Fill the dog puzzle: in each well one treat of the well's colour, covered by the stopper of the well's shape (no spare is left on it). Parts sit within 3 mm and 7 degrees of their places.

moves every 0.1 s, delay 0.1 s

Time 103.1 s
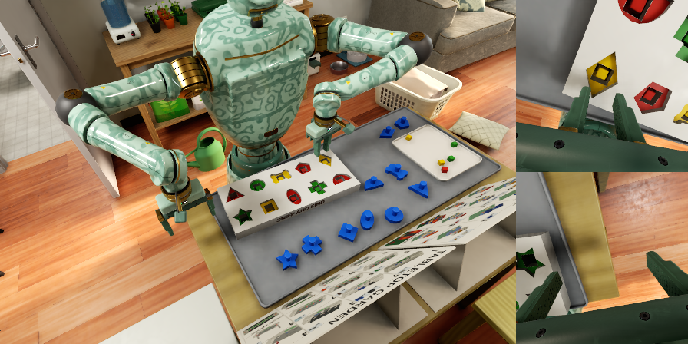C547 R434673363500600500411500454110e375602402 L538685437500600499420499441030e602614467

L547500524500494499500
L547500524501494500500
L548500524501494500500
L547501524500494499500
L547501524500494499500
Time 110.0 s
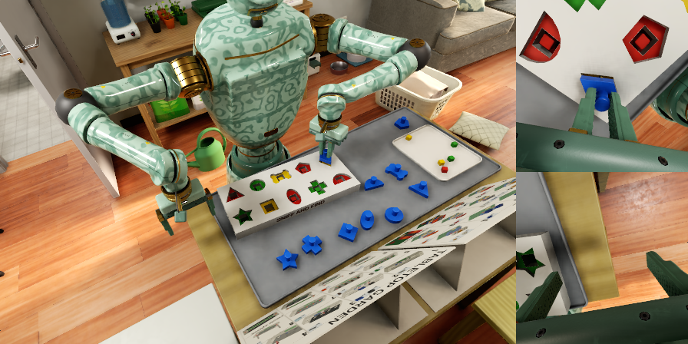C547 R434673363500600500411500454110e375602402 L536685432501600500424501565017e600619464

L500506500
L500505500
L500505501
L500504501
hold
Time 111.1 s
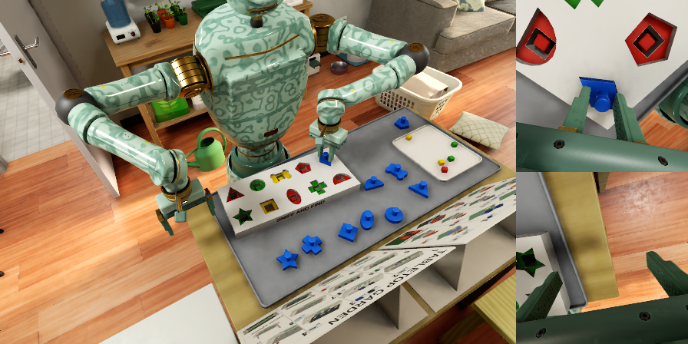C547 R434673363500600500411500454110e375602402 L536688431501600500424501565030e599622463

L500490501
L499480500499501500500
L492469497500502500500
L484462494500504500500
L471469488500506500500e479479477
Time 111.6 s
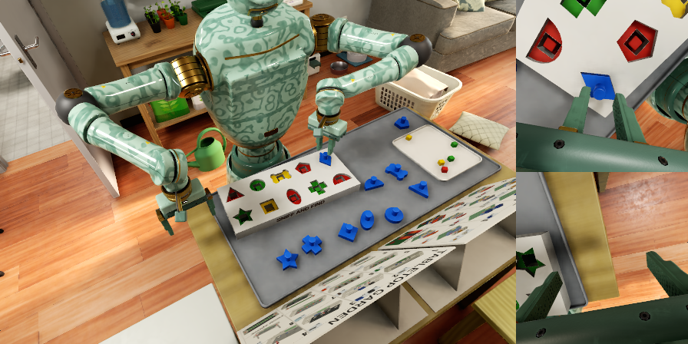C547 R434672363500600500411500454110e375602402 L533678431501600500425501567030e599615462

L459479483500508500492e467488467
L452489481500509500500
L450496481500510501500
L450500481500510501500
L450503480500510501500
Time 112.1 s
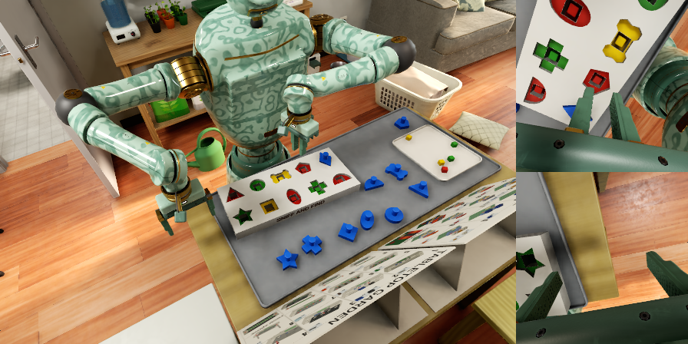C547 R434673363500600500411500454110e375602402 L509670421501600500438500578022e580608446

L450507480499511501500e453514478
L451511480499511500500e453518482
L455519482499510501500
L462526485499509501500
L474529490499508501500
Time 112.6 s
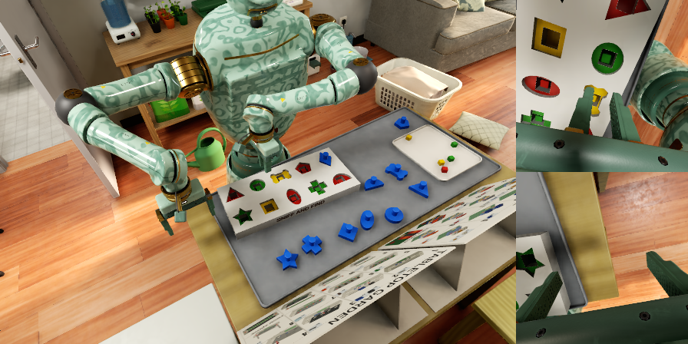C547 R434673363500600500411500454110e375602402 L483676411500600501454499589022e553615435

L486529495499506501500
L494523498499504501500
L498514499499503500500
L500506500
hold
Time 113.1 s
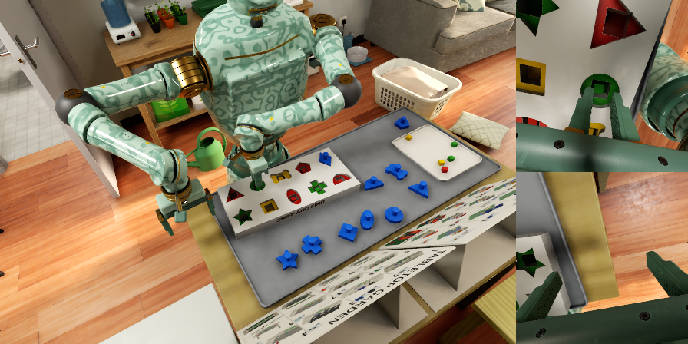C547 R434673363500600500411500454110e375602402 L477688409500600500463500593022e545626434

L501500500
hold
hold
hold
L500500501500500500497
L500500501500500500496
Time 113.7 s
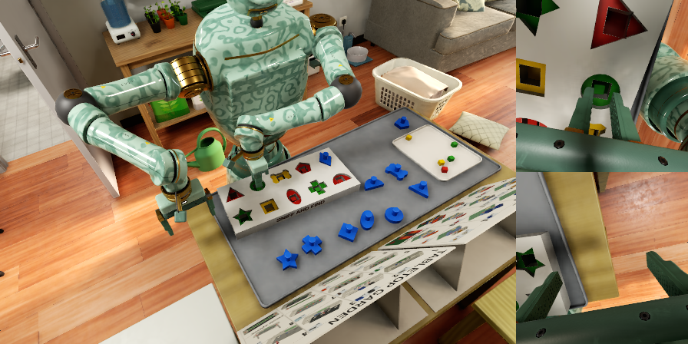C547 R434673363500600500411500454110e375602402 L477688408500600500463500593022e545626434

hold
L500499500500500500497
hold
L500499501500500500497
hold
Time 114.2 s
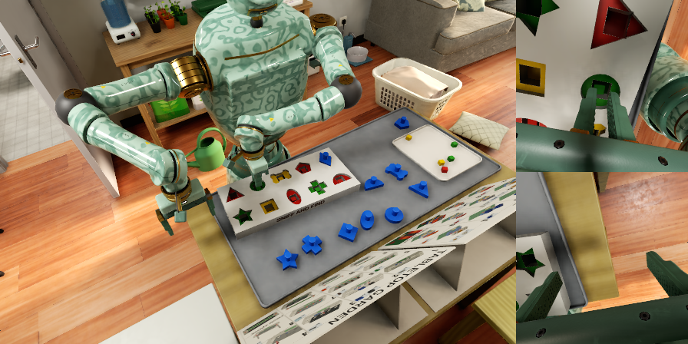C547 R434673363500600500411500454110e375602402 L477688408500600500463500593012e545626434

L500500500500500500497
L500500500
L500500501499500500497
hold
L500499500500500500497
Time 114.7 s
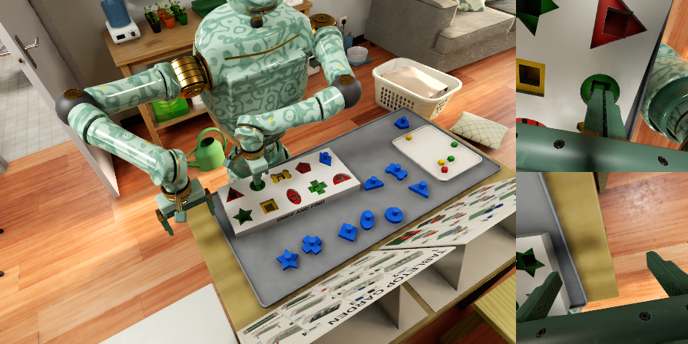C547 R434673363500600500411500454110e375602402 L477688409500600499463501593001e545626434

L500501499504499502500
L500504499509498505500
L501505499513497506500
L501505499514497507500
L500506499510498506500
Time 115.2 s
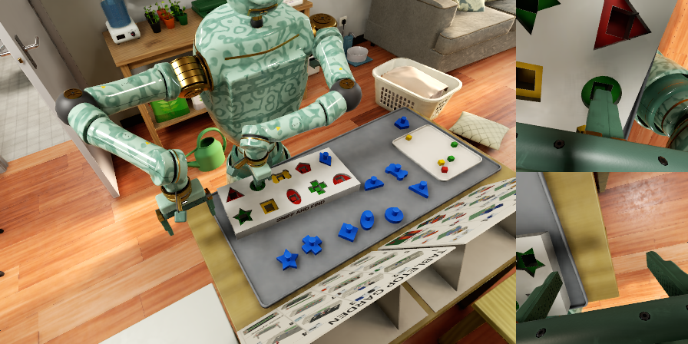C547 R434673363500600500411500454110e375602402 L477691408491598517460481590000e545631435

L499506499505499502500
L499504500
L500503501
hold
L500500501499502500500
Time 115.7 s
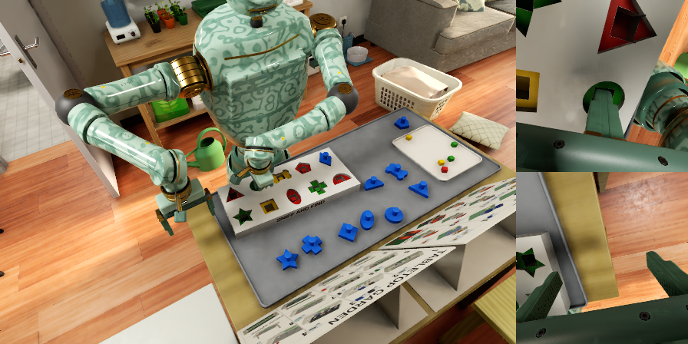C547 R434673363500600500411500454110e375602402 L477693408489597522459476588000e544633435

L499500501499503500500
L499500501500503500500
L499500501500504500500
L498500501500504500500
L498500501500503500500
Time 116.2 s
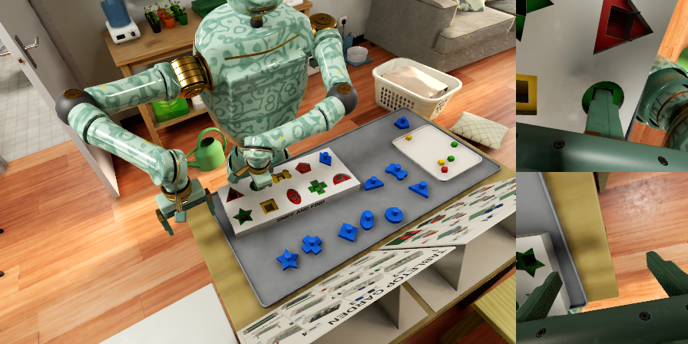C547 R434673363500600500411500454110e375602402 L477693408491597522465476591000e543633435

hold
L500498501
L500495501
L500492500497500499500
L501492500491498497500
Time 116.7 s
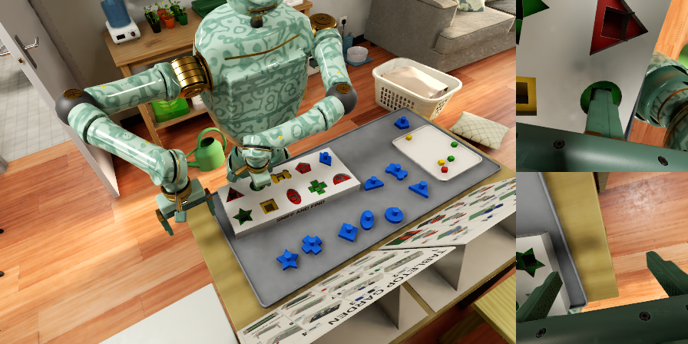C547 R434673363500600500411500454110e375602402 L477691408492598520467478592000e543632435

L501494500486497495500
L502494501485497494500
L501495501489498495500
L500497500
L500499500499500499522
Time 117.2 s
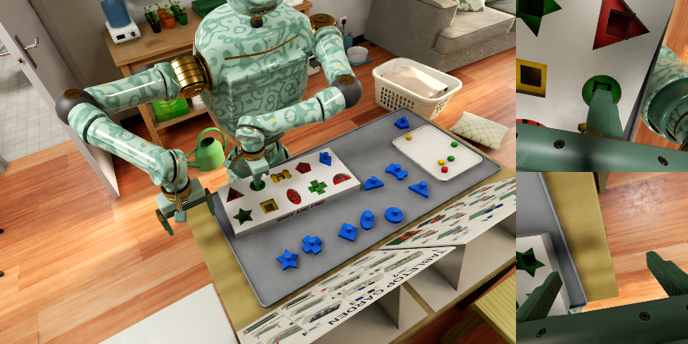C547 R434673363500600500411500454110e375602402 L477688408499600499462501592000e545626434

L501499500500500500500
L500499501
hold
hold
hold
L501491501
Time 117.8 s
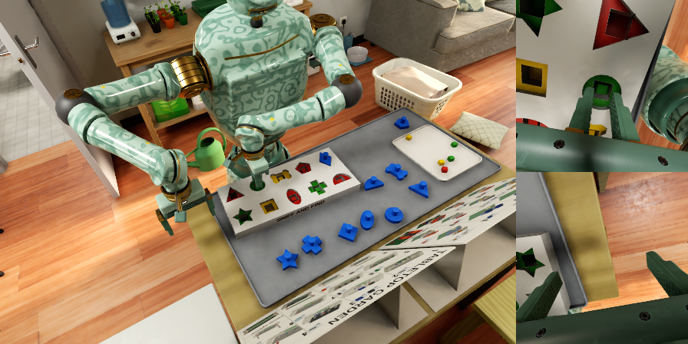C547 R434673363500600500411500454110e375602402 L477688408499600499462501592022e545626434

L505483503
L519483510500499499500
L534488518500498499500e536491506
L543493523501497500500
L546496525501496500508
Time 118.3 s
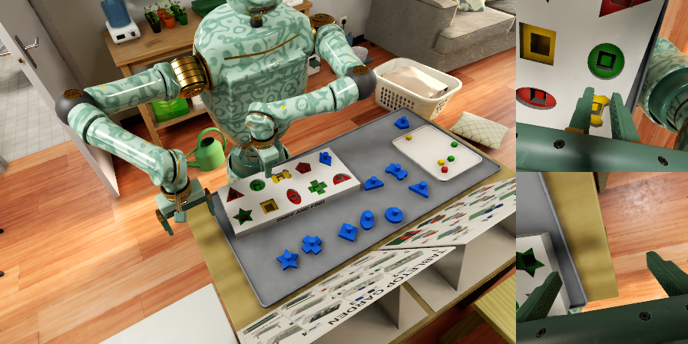C547 R434673363500600500411500454110e375602402 L490681415500600499459501591022e560620436

L547498525501495500500
L547499525501495500500
L548499526501495499500e546498526
L547499526501495499500
L546500526501495500500
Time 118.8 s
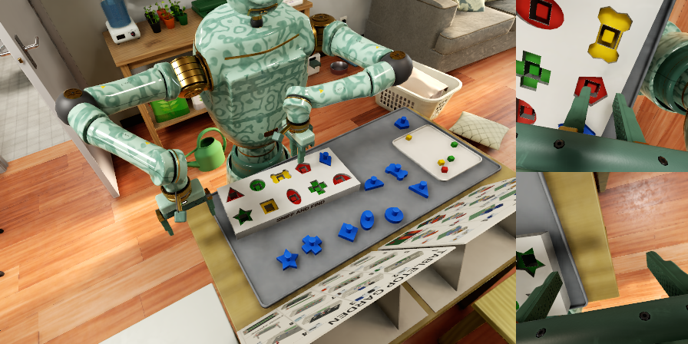C547 R434673363500600500411500454110e375602402 L514681427500600499452501588030e581618446

L546500525501494500500
L547500525501495499500
L547500525501495499500
L547500525501495499500
L547500525500495499500e529503556
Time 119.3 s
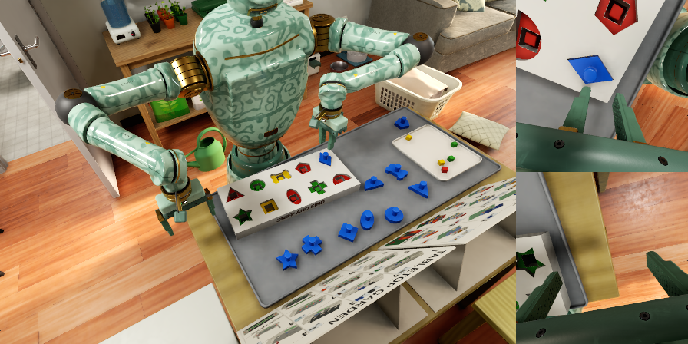C547 R434673363500600500411500454110e375602402 L540680440499600499443500582030e603617469

L547500524500495499500e524504560
L548500524501495499500e518502562
L548499523501495499500
L548500523500495499500
L547500526500494499500
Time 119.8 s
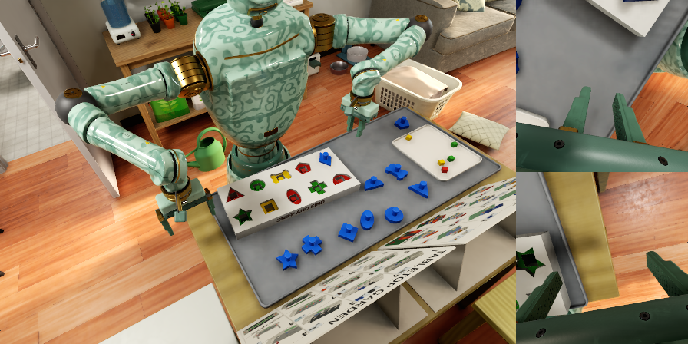C547 R434672363500600500411500454110e375602402 L566680453500600499435500576030e615619502

L546500528501494499500
L546500527501495499500
L547500525500495499500
L546501525500495500500
L547501525501495500500
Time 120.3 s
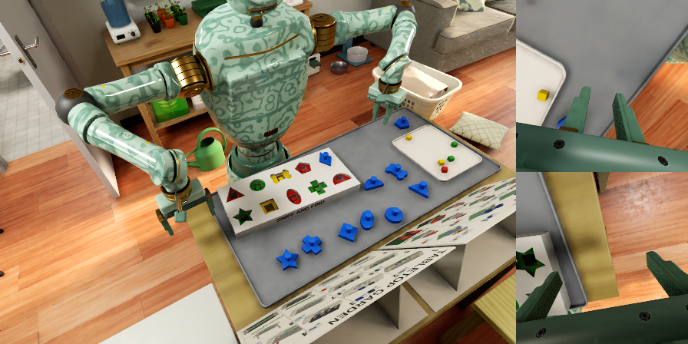C547 R434673363500600500411500454110e375602402 L592680467500600499428500569030e613618534

L546502524501495499500
L544505523500495499500
L537507519500496499500
L527508514500497499500
L515509509500498499500e498503504
